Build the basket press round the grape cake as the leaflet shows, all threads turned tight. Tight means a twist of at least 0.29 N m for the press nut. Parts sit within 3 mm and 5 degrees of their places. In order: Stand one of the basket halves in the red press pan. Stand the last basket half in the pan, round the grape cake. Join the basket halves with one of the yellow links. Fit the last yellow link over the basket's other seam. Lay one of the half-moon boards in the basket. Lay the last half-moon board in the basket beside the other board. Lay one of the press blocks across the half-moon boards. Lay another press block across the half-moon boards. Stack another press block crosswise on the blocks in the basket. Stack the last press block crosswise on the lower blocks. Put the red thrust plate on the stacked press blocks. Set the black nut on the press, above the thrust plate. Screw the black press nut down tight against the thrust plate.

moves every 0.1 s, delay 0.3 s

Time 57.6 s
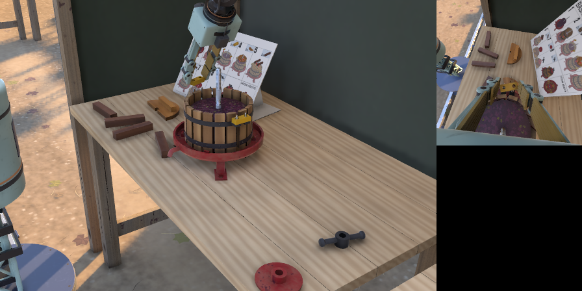C528 R482632619473587542584500554054e429468582

R497508533499497500500
R496510543499495500500
R496516550500493499500
R496520552501493499500
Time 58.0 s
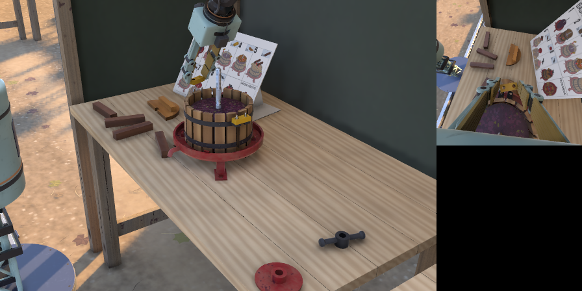C528 R481634626472587541583500556054e430469587

R496526550501493499500
R496531546501493500500
R496537541502494500500
R497542535502494499500
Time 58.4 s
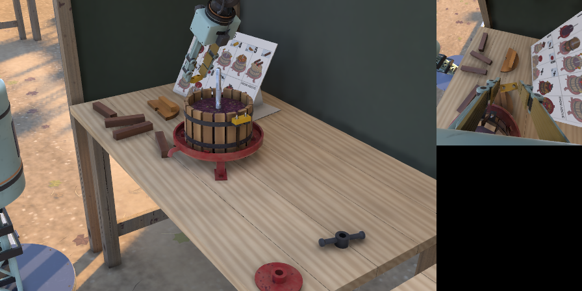C528 R480642647468587537576501565054e435476603

R497547528502494499500
R498550521502494499500
R499549513502495499500
R499543507501496499500
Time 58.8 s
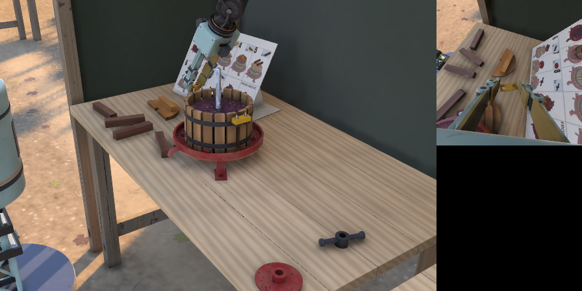C528 R479659662463587534569501572054e443490615

R500531503
R500522501500499498500
R500514500
R500511500500500499500
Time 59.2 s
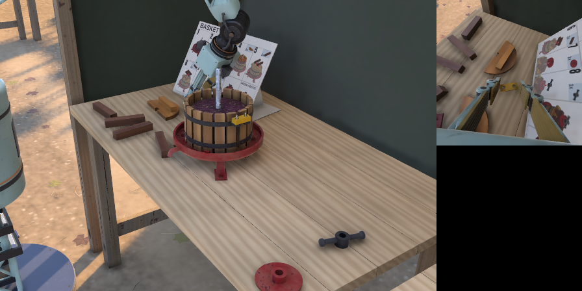C528 R478676666461586532564501577054e451504621

R500509500
R500508500
hold
hold
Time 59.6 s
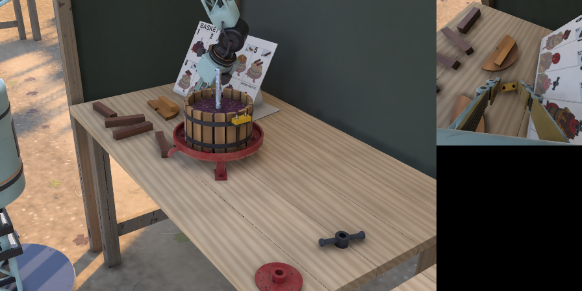C528 R478681666462586532564500577054e453507622

hold
R500500500500500500513
hold
hold
